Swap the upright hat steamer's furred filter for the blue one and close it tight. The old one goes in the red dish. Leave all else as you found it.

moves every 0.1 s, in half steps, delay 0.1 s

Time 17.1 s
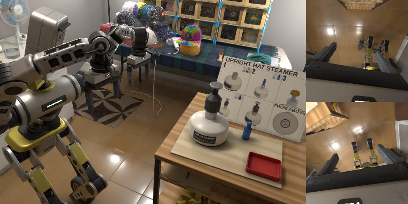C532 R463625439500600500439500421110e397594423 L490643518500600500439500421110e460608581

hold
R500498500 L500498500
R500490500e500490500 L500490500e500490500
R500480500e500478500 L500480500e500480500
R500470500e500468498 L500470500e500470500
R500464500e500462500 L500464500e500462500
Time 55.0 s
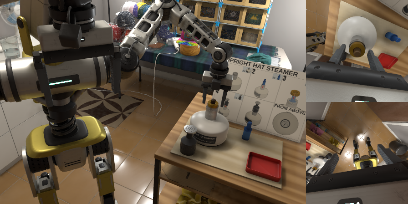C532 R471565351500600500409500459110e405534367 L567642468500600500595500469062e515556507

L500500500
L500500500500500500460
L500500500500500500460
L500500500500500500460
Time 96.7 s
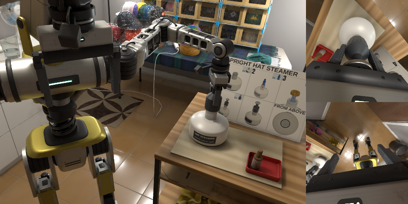C532 R471565351500600500409500459110e405534367 L567638469499600500511500599061e514582517

L502500500500566498500
L502500500500524500500
hold
hold
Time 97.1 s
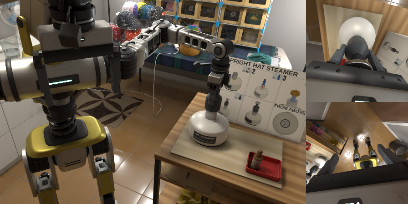C532 R471565351500600500409500459110e405534367 L567638469499600500549500587061e514584517

L502500500500500500512
hold
hold
hold
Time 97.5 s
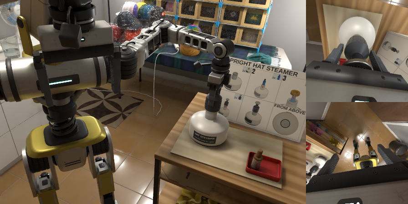C532 R471565351500600500409500459110e405534367 L567638469500600500549500587073e514584517

L500500500500492500500
L500500500500454500500
L500500500500412500500
L498500500500392500500e498496500
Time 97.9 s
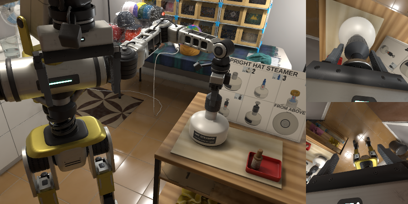C532 R471565351500600500409500459110e405534367 L568638469500600500518500598073e514583517

L498500500500388500500
L500500500500386500500
L500500500500386500500
L500500500500388500500e500492498
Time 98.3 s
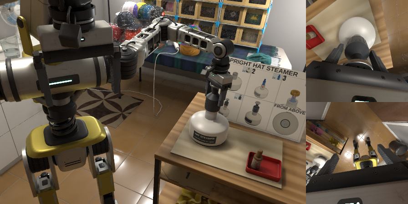C532 R471565351500600500409500459110e405534367 L567638469500600500447500585073e514581517

L500500500500388500500
L500500500500388500500
L500498500500388500500
L500498500500388500500e498492500
